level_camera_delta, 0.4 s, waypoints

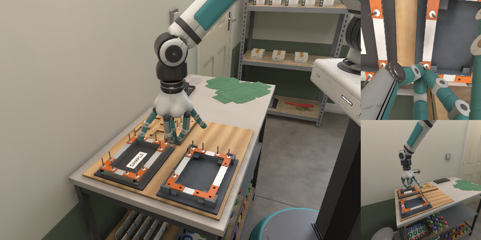R -27 419 631, 0 100 1, 28 0 -96, 0, tips 0 -7 146, 99 -32 141, 5 6 147, -6 7 147, -92 -30 144. Base. Camera 560, -1 50 87, 100 3 0

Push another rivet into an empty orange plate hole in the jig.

R483534428499500500500t500506497i502499499m495494495r504495496l500500500 B500500500
